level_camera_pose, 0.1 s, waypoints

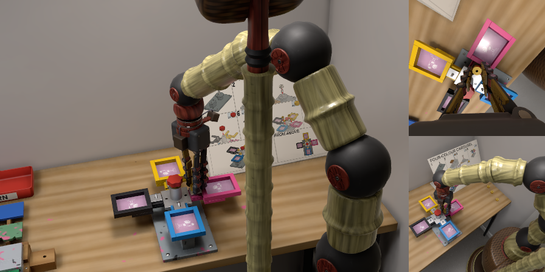R -73 952 1256, 1 100 0, 73 0 -69, 23. Camera 1059, -3 54 84, 100 5 0
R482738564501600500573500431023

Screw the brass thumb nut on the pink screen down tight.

R482738564500600500529500404017
